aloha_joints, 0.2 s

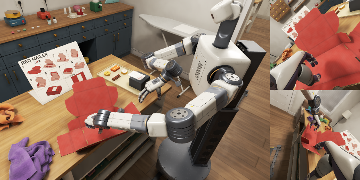R joints 62 8 -78 128 26 -111 79, 379 78 980, 9 2 -100, 95 29 9, 96, tips 15 -12 123, 23 106 124, 7 107 125, -10 40 66, -21 39 59. L joints 91 44 -113 71 -52 37 133, 663 238 903, 3 -3 -100, -60 80 -5, 31, tips 15 -24 124, 24 -70 125, 6 -70 125, -9 -41 66, -21 -39 59. Torso joints 704. Base. Camera 512 856 1683, -4 -77 -63, -100 1 5
[1.586, 0.771, -1.964, 1.239, -0.912, 0.644, 2.324, 0.32, 0.015, -0.024, 0.124, 0.024, -0.070, 0.125, 0.006, -0.070, 0.125, -0.009, -0.041, 0.066, -0.021, -0.039, 0.059, 1.076, 0.133, -1.362, 2.236, 0.449, -1.939, 1.374, 1.00, 0.015, -0.012, 0.123, 0.023, 0.106, 0.124, 0.007, 0.107, 0.125, -0.010, 0.040, 0.066, -0.021, 0.039, 0.059, 0.704, 0.000, 0.000, 0.000]

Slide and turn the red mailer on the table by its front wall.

[1.496, 0.943, -1.824, 1.287, -0.796, 0.723, 2.048, 0.24, 0.015, -0.031, 0.123, 0.024, -0.067, 0.125, 0.006, -0.066, 0.124, -0.009, -0.041, 0.065, -0.021, -0.039, 0.059, 1.075, 0.134, -1.364, 2.238, 0.447, -1.939, 1.375, 1.00, 0.015, -0.012, 0.124, 0.024, 0.106, 0.124, 0.007, 0.107, 0.125, -0.010, 0.040, 0.066, -0.021, 0.039, 0.059, 0.704, 0.000, 0.000, 0.000]
